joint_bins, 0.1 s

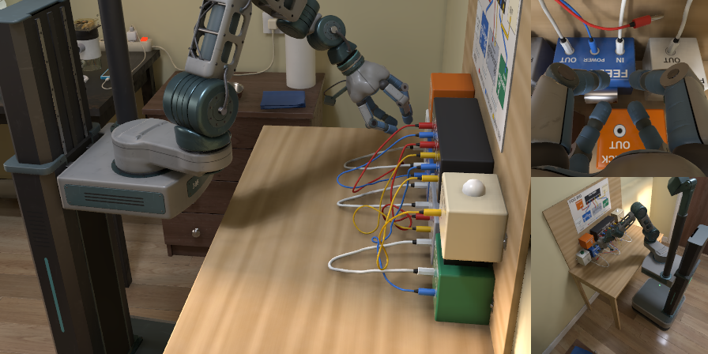R joints 18 -80 20 115 35 17 -7, 584 245 932, 64 5 -77, 48 75 45, 37, tips 0 -28 158, 29 0 158, 0 28 158, -28 0 157. Torso joints 556. Base. Camera 676 -1212 1551, -24 85 -47, 97 25 -5

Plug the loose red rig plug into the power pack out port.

128 130 135 128 125 123 131 59 128 128 128 128 128 128 128 128 128 128 128 128 128 128 128 128
